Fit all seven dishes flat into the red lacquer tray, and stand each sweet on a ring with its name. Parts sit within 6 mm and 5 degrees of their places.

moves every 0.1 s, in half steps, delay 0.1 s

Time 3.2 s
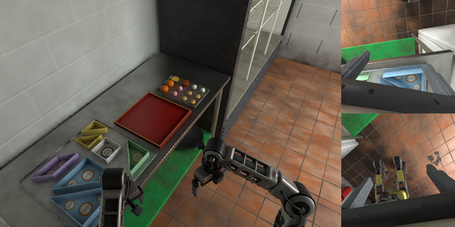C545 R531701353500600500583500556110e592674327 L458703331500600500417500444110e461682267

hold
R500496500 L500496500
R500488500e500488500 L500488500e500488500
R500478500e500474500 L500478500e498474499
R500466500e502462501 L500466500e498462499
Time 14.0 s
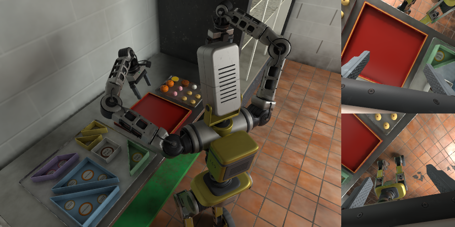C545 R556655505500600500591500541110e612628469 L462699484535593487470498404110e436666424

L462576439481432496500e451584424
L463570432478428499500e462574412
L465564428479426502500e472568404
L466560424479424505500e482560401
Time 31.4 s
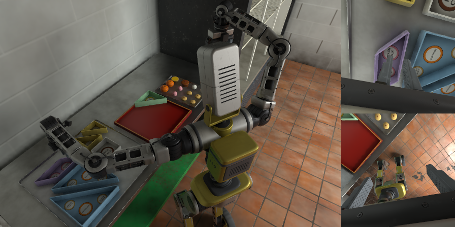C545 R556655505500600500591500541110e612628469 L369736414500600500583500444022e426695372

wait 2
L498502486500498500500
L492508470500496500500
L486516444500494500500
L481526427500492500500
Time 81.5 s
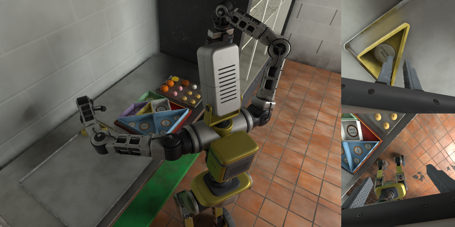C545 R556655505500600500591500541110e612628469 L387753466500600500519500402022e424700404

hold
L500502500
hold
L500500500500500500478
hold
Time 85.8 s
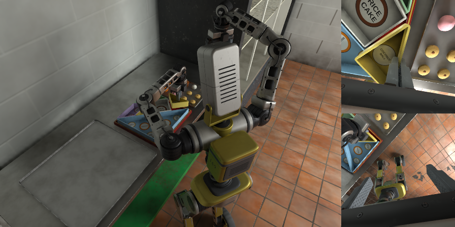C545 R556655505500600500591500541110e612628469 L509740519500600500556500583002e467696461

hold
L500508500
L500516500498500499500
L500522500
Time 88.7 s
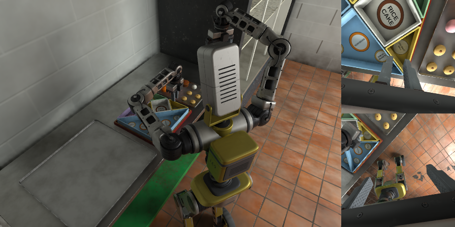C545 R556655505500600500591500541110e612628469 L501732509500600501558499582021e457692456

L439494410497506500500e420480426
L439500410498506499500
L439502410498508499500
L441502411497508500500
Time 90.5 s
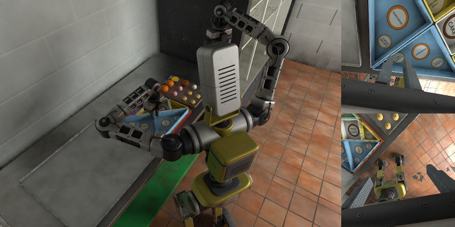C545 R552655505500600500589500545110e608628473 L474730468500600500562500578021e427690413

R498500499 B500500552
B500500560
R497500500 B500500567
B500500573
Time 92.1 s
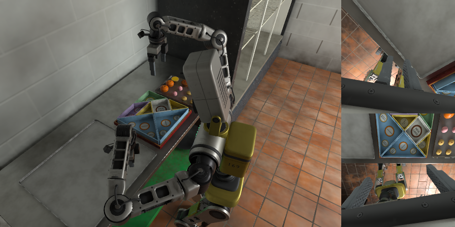C545 R482655475500600500533500595110e545628492 L452730394500600500489500599021e457690323

R500500503 B500500514
L499500502
hold
hold
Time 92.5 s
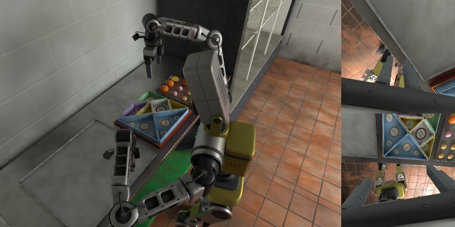C545 R479655473500600500529500596110e543628492 L452730391500600500486500599021e459690320

hold
hold
R499500502
R495506511500502500500
R484516526497508500500e491514523
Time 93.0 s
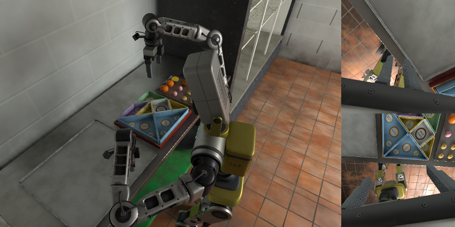C545 R479655474500600500529500596110e543628492 L452730391500600500486500599021e459690321

R473528545493514503500e483526542
R462540567492520504500e478538558
R456556586492526504500e476552569
R456574604490534503500e477564577
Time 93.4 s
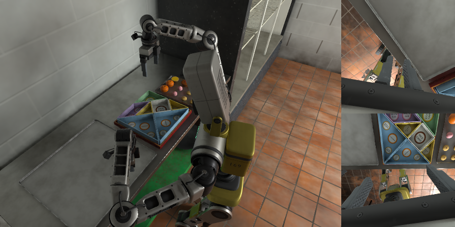C545 R473662485498600496540505591110e540633499 L452730391500600500486500599021e459690321

R457592619489542502500e482578580
R465608632492548501500e491590582
R480624643493552500500e500598579
R499632646496556499500e517602573
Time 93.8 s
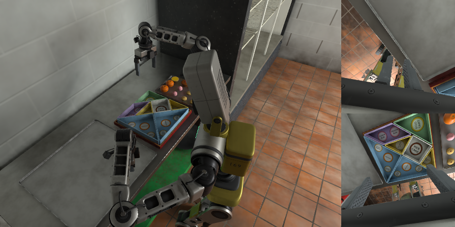C545 R464683511495599490567511573110e535650516 L452730391500600500486500599021e459690321

R518638648500560497500e526600563
R537636642505558493500e536594550
R555628630506556492500e543584540
R565612615509550491500e548568529
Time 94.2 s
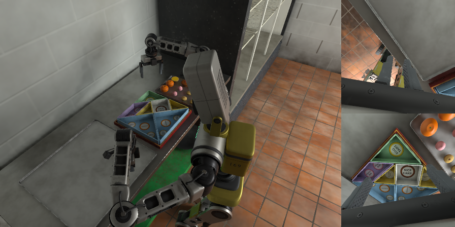C545 R471715545495600493594508534110e543675532 L452730391500600500486500599021e459690321

R568592598509542491500e544558521
R560572575509534491500
R549550552507526493500
R528528530505514496500
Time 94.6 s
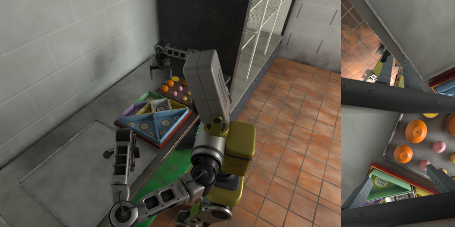C545 R484731562500600499600500508110e551684535 L452730391500600500486500599021e459690321

R512510511
hold
hold
hold
R500510500500500500460
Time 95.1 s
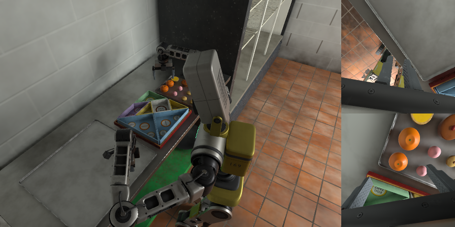C545 R486733563500600500600500506110e552685535 L452730391500600500486500599021e459690321

R500524500500500500460
R500538500500500500461
R498546499
R501546498
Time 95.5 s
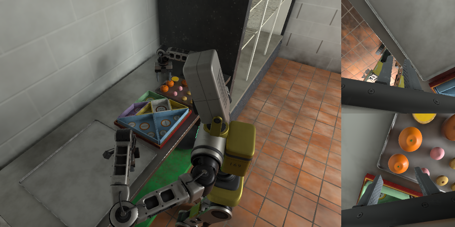C545 R486738563500600500600500506066e552686535 L452730391500600500486500599021e459690321

R500540500
R500528500
R500518500
hold
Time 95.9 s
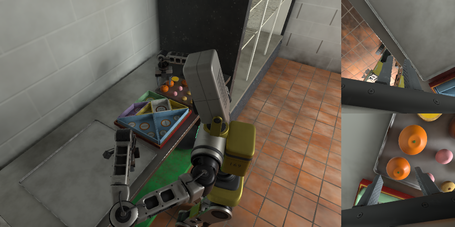C545 R486746563500600500600500506066e552688535 L452730391500600500486500599021e459690321

hold
hold
R500510500
R500520500
R500528500
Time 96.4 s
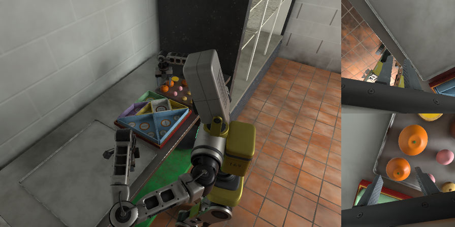C545 R486747563500600500600500506066e552689536 L452730391500600500486500599021e459690321

R500528500
R500526500
R500524500500500500497
R500518500500500500496
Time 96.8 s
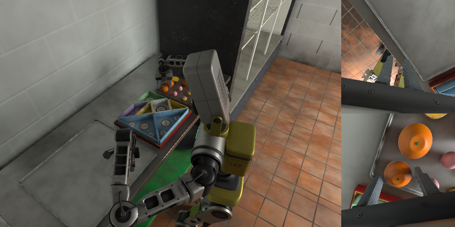C545 R486753563500600500600500506066e552690536 L452730391500600500486500599021e459690321

R500514500
R500506500500500500497
hold
R500500500500500500497
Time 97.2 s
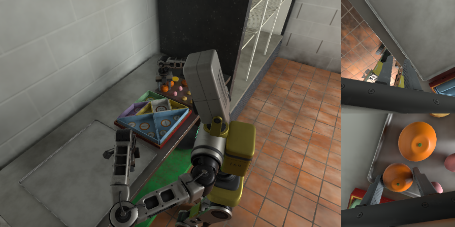C545 R486756563500600500600500506059e552691536 L452730391500600500486500599021e459690321

hold
R500500500500500500497
hold
hold
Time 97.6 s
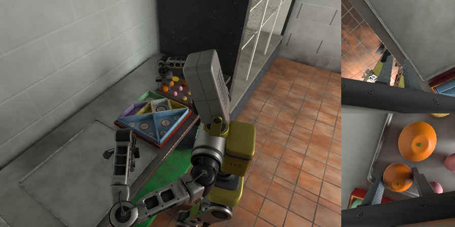C545 R486756563500600500600500506055e552691536 L452730391500600500486500599021e459690321

R500494500
R500484500
R498462499
R498442499
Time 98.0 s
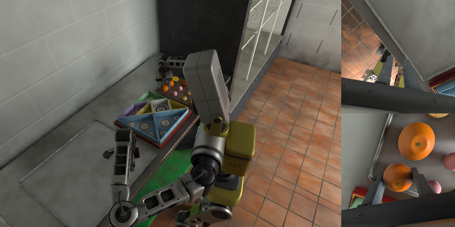C545 R486752563500600500600500506054e552690536 L452730391500600500486500599021e459690321

R497432493
R494434484500502500500
R486452461
R479472436500502500500
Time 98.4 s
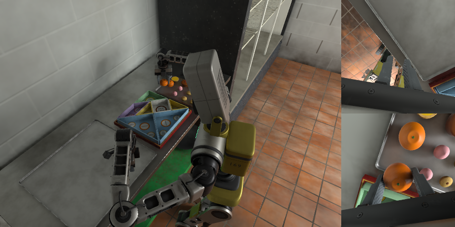C545 R485740560500600500600500505054e552688535 L452730391500600500486500599021e459690321

R471488413500504500500
R466496400500506500500e485486497
R463500393
R464500391498504499500
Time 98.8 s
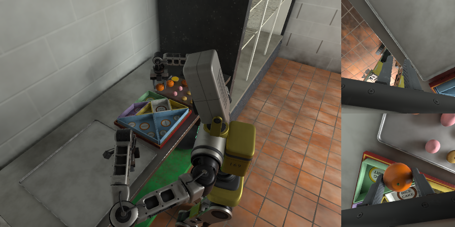C545 R477738539500600501600500503054e549685535 L452730391500600500486500599021e459690321

R464500391498506499500
R464500391499506502500
R464500391499504502500
R464500391500504500500
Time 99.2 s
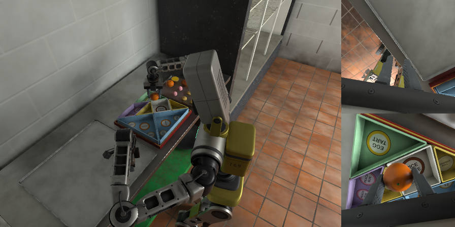C545 R470738515500600500600500499054e540683533 L452730391500600500486500599021e459690321

R462500392498504499500e436478476
R462498392497504500500
R464498396499506502500
R468502401
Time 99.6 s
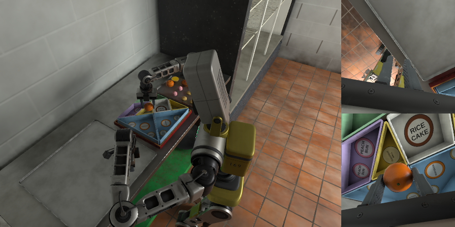C545 R463738495500600500600500496054e529680529 L452730391500600500486500599021e459690321

R472506419500504500500
R481514440
R489524467
R495532487
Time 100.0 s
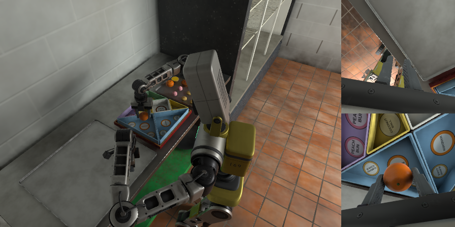C545 R458740479500600500600500493054e517679522 L452730391500600500486500599021e459690321

R500536497
R500538500
R500536500e499510502
R500532500e499510502
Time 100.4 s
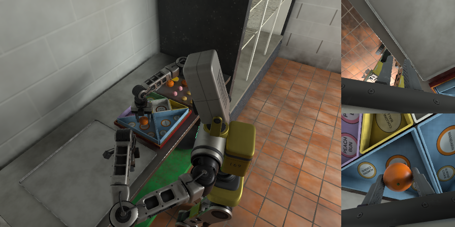C545 R457748479500600500600500493054e515682521 L452730391500600500486500599021e459690321

R500526500e499510502
R500522500e497504498
R500514500e498502499
R500506500
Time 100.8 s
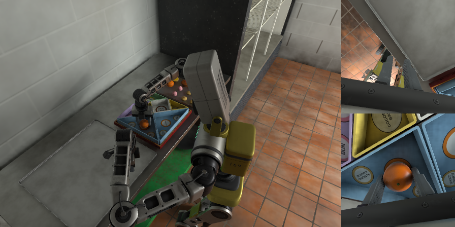C545 R457754479500600500600500493054e514684521 L452730391500600500486500599021e459690321

hold
hold
hold
R500500500500500500507
hold
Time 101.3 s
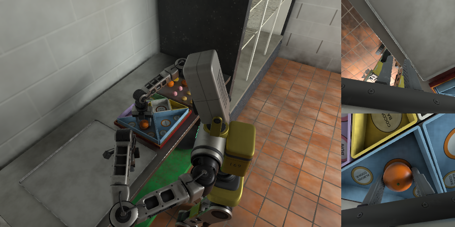C545 R457754479500600500600500493059e514684521 L452730391500600500486500599021e459690321

hold
hold
R500496500
R500490500
R500476500
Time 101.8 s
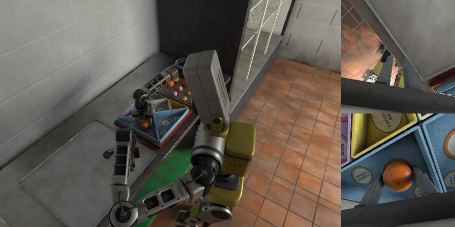C545 R457753479500600500600500493061e514684521 L452730391500600500486500599021e459690321

R500458500
R503446507
R506446516
R515460538500502500505
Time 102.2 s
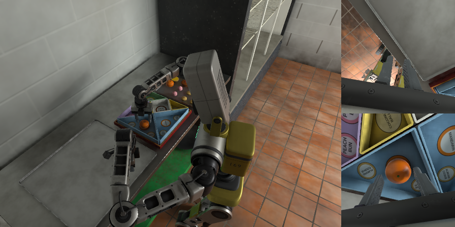C545 R458744479500600500600500493061e516680522 L452730391500600500486500599021e459690321

R525478562500504500500
R533492585
R537498600500504500500
R539500607e573512532
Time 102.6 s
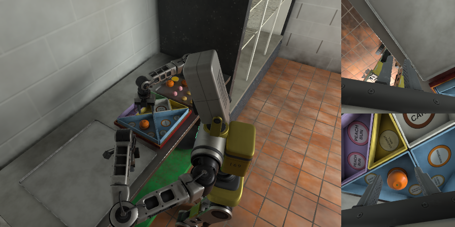C545 R462740491500600500600500492066e525680527 L452730391500600500486500599021e459690321

R543502609501504498500e572510527
R543502609501504498500e568512522
R541500608500506500500e566516518
R541500608e560516513
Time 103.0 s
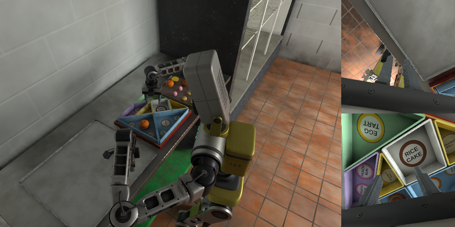C545 R472740517500600500599500488066e544684534 L452730391500600500486500599021e459690321

R541500608501504498500e550514509
R541500608501504498500e543512506
R541500608500504500500e537510504
R541504608502504501500
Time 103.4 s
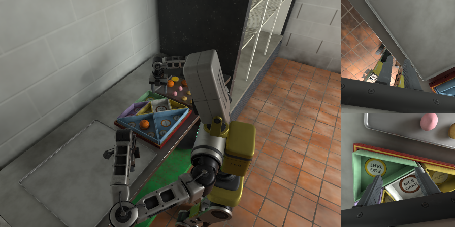C545 R480740537500600499599500485066e552686535 L452730391500600500486500599021e459690321

R541510608503506500500
R541516605
R539520604500504500500
R535520592500504500500
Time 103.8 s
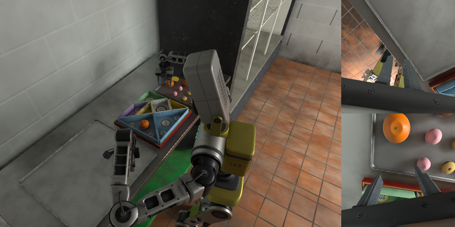C545 R490742563500600500598500482066e556689536 L452730391500600500486500599021e459690321

R527520573
R517514549503502500500
R508510523
R503504507
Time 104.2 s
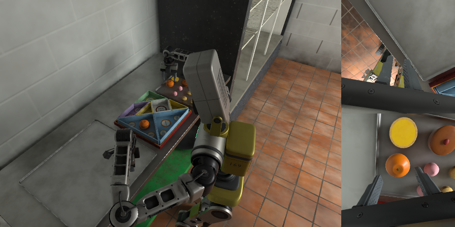C545 R495746576500600499598500480066e554690536 L452730391500600500486500599021e459690321

hold
hold
hold
R500510500
R500520500
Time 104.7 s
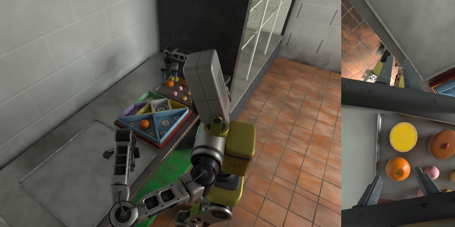C545 R495746577500600500598500480066e554690536 L452730391500600500486500599021e459690321

R500528500
R498528499
R500528500
R500524500500500500497
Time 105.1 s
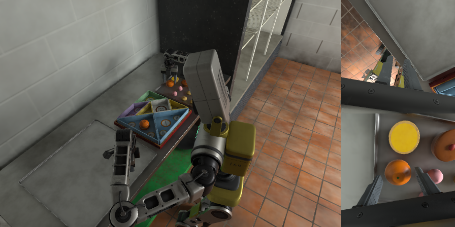C545 R495752577500600500598500480066e554692536 L452730391500600500486500599021e459690321

R500518500
R499512502500500500497
R500506500
R500502500500500500497
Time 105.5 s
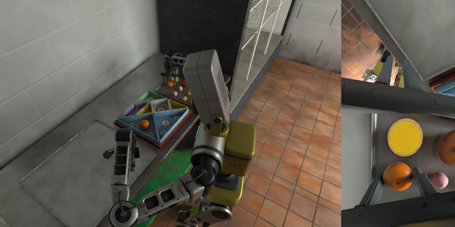C545 R495756577500600500598500480060e554692536 L452730391500600500486500599021e459690321

R500500500
R500500500500500500497
hold
hold
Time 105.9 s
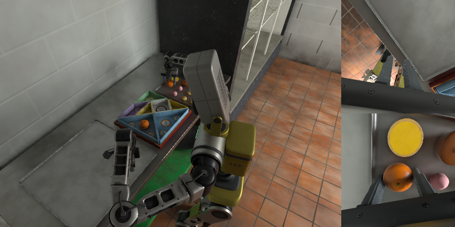C545 R495756577500600500598500480055e554692536 L452730391500600500486500599021e459690321

R500494500499500502497
R500484500
R500462500500500500500
R500442497
